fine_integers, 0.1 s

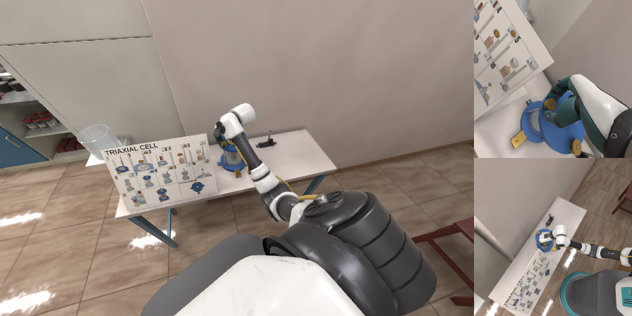R 522 -304 191, -1 0 -100, 99 14 -1, 28, tips 14 25 124, 24 68 125, 6 67 125, -10 40 61, -21 39 55. Base. Head -35 50. Camera 57 -49 714, 52 -37 -77, -58 -81 0
52230,-30401,19068,-20617,-23647,71,2751,1359,2509,12396,2430,6784,12466,568,6737,12465,-987,4038,6076,-2149,3938,5459,0,0,0,-6182,8687

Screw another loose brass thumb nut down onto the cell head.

52237,-30315,19179,-13929,-28108,-48,2828,1399,2457,12391,2435,6753,12448,572,6665,12450,-991,4040,6283,-2132,3943,5655,-2,-2,-1,-6186,8687
